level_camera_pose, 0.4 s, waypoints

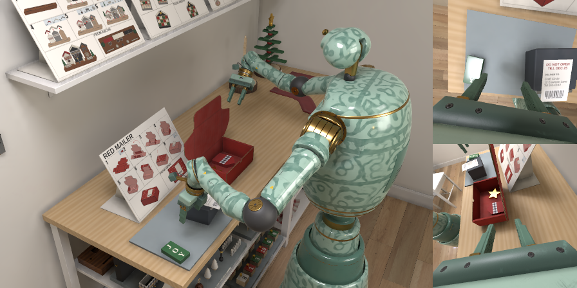R 91 918 1808, -37 70 -61, -86 0 52, 43. L -83 1018 1145, -16 98 13, 59 -1 81, 73. Base. Camera 1143, 0 54 84, 100 -1 0
R523729702463570439414500552043 L479754536484598513559499581073 B500500500

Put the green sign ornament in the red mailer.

L475755508483598513561500579073
